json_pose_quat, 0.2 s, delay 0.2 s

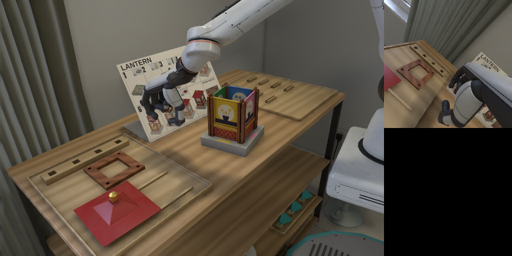R 665 252 140, 5 0 -100, 100 -3 5, 25, tips 24 34 155, 23 99 156, 9 62 106, -14 57 94, -30 55 85. Base. Camera 102 884 585, 51 -71 -49, -83 -56 -6
{"arm": {"position": [0.665, 0.252, 0.140], "rotation": [0.015, 0.716, 0.697, 0.018], "gripper": 0.025, "thumb": [0.024, 0.034, 0.155], "index": [0.023, 0.099, 0.156], "middle": [0.009, 0.062, 0.106], "ring": [-0.014, 0.057, 0.094], "little": [-0.030, 0.055, 0.085]}, "base": [0.000, 0.000, 0.000]}

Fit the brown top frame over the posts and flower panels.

{"arm": {"position": [0.684, 0.269, 0.123], "rotation": [0.008, 0.616, 0.788, 0.022], "middle": [0.009, 0.061, 0.106], "ring": [-0.014, 0.057, 0.093], "little": [-0.030, 0.055, 0.084]}}
